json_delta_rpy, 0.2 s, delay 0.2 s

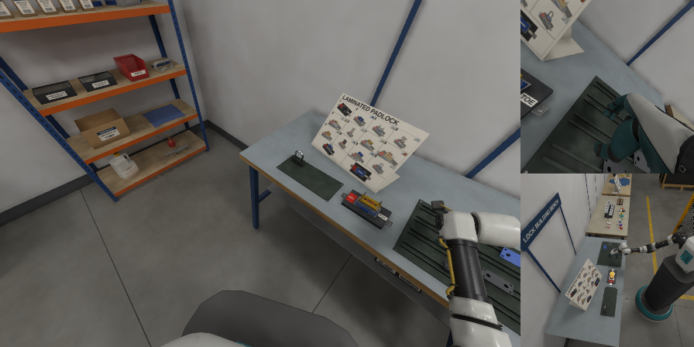R 517 -487 79, 0 -1 -100, 87 -49 0, 52, tips 15 13 124, 24 80 125, 6 80 126, -10 40 66, -21 39 59. Base. Camera 69 16 691, 66 18 -73, 26 -96 0

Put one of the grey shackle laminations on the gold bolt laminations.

{"arm": {"position": {"x": -21.5, "y": -42.1, "z": -6.8}, "rotation": {"roll": 0.1, "pitch": -0.2, "yaw": -0.2}, "grip": 0.55}}
